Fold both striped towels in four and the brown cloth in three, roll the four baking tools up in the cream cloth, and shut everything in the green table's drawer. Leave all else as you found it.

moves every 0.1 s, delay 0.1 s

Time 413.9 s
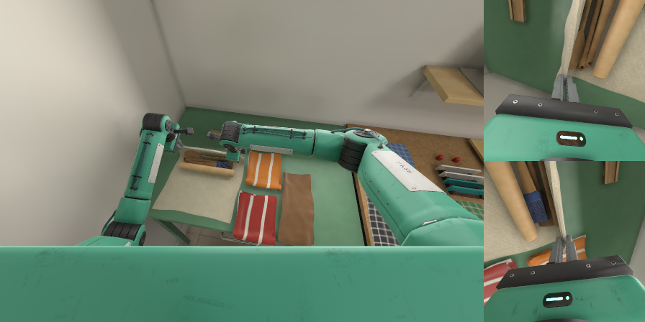C555 R498664370507593535517464592007e584598325 L434664383506594534484535408006e417644276 E500555

R498498485507500499500 L498498486507500498500e500508478
R498499485507500498500 L499499485507500499500
R498499485507500498500 L498499485507500499500
R498499486506500499500 L498499487507500499500
R498499488506500499500 L499499489506500499500
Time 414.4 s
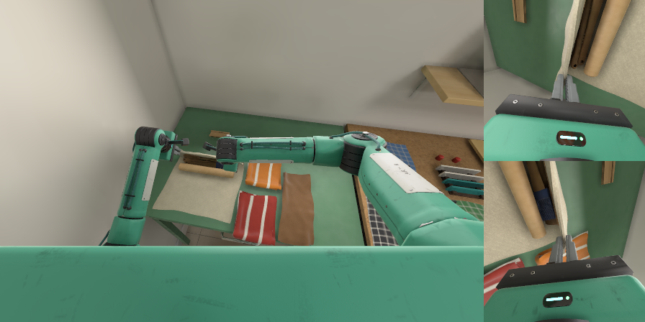C555 R497664364509589546516453587007e583600324 L433663377508589545485546412006e416648265 E500555

R499500491504500499500 L500499491504500499500
R499500493503500500500 L499499494503500499500
hold
R501499498 L500499498
hold
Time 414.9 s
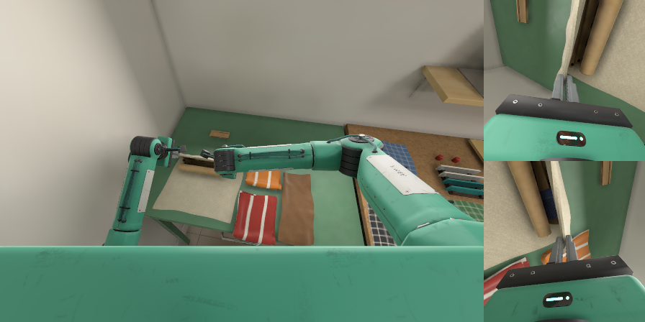C555 R496664360510585552516447583007e583601324 L432663373510585551485552416006e415650258 E500555

L501499499
hold
hold
hold
R501499498501500499500 L501499497502500500500
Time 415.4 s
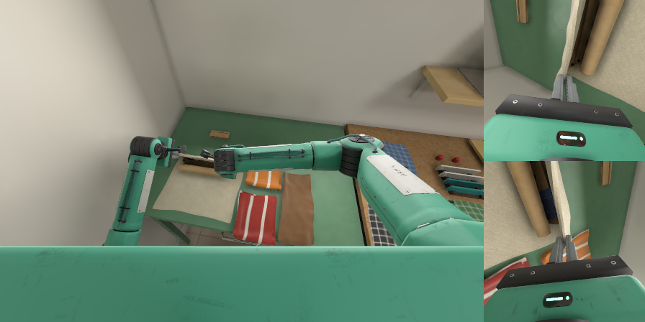C555 R496664360510585552516447584007e583601324 L432663373510585551485552416006e415650258 E500555

R500500496503500499500 L500500495503500500500
R499500493504500499500 L499500493504501500500
R499500490505500499500 L499500491505501500500
R499501489506500499500 L500501489506500499500
R499502488507500499500 L500501488507500499500
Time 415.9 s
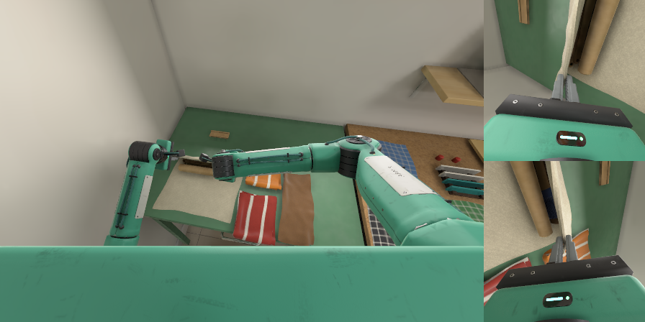C555 R496664357511582556515443581007e582602324 L432664371510583556485556419006e414651253 E500555

R498502487507500499500 L499501487508500499500e503504475
R498503486507500498500 L498502487508500499500
R498503487507500498500 L499503487507500499500
R498503487507500499500 L499502487507500499500
R499503487506500499500e493503499 L499503487507500499500
